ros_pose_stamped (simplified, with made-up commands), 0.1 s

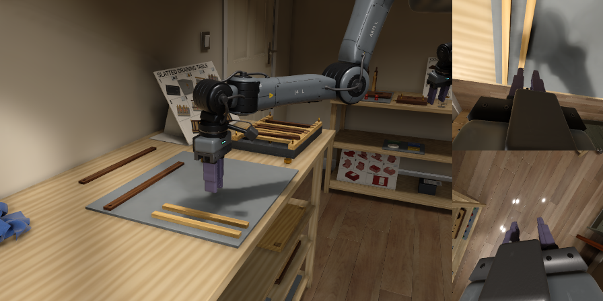R 408 -377 143, 29 -20 -94, -10 -98 18, 40. L -9 702 91, 0 0 -100, 72 -70 0, 19. Base. Camera -825 956 469, 89 -31 -32, -33 -94 0
right_pose: {position: {x: 0.4077, y: -0.3775, z: 0.1435}, orientation: {x: 0.983, y: -0.038, z: 0.152, w: 0.096}}
right_gripper: {position: 0.0401}
left_pose: {position: {x: -0.0093, y: 0.7019, z: 0.0910}, orientation: {x: 0.921, y: 0.390, z: -0.001, w: 0.002}}
left_gripper: {position: 0.0191}
base: {forward: 0.0000, left: 0.0000, turn_left: 0.000}

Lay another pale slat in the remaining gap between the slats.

right_pose: {position: {x: 0.4079, y: -0.3776, z: 0.1436}, orientation: {x: 0.983, y: -0.038, z: 0.152, w: 0.096}}
left_pose: {position: {x: -0.0199, y: 0.7118, z: 0.0694}, orientation: {x: 0.921, y: 0.390, z: -0.002, w: -0.001}}
